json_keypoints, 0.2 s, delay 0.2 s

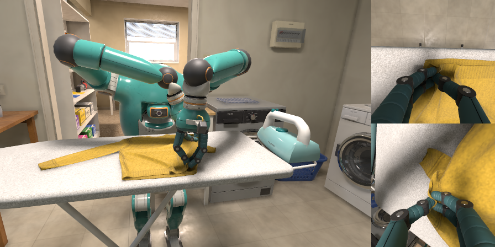R 422 101 909, 1 43 -90, 31 -86 -41, 0, tips 0 -4 144, 12 5 146, -12 6 146. L 608 37 910, 0 -6 -100, -2 -100 6, 0, tips 0 7 146, 12 -2 148, -12 -3 148. Camera 1115 -94 1165, -94 22 -28, 22 98 2
{"right": {"points": [421.6, 49.2, 1017.0, 419.2, 109.6, 912.9, 425.4, 92.5, 904.7], "thumb": [0.0, -4.4, 144.4], "index": [11.5, 4.5, 146.4], "middle": [-11.5, 5.7, 145.5]}, "left": {"points": [608.3, 44.1, 1030.0, 608.0, 27.1, 910.8, 608.5, 47.0, 909.7], "thumb": [0.0, 7.3, 146.2], "index": [11.5, -1.8, 147.6], "middle": [-11.5, -3.4, 147.6]}}

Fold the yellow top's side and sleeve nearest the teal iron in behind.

{"right": {"points": [420.4, 56.4, 1016.9, 418.1, 117.0, 912.9, 424.3, 99.8, 904.7], "thumb": [0.0, 19.7, 128.7], "index": [11.5, -16.4, 134.9], "middle": [-11.5, -12.8, 135.7]}, "left": {"points": [611.7, 58.6, 1030.8, 610.9, 37.7, 912.2, 611.5, 57.6, 910.3], "thumb": [0.0, -21.2, 128.6], "index": [11.5, 21.3, 134.1], "middle": [-11.5, 20.6, 134.0]}}
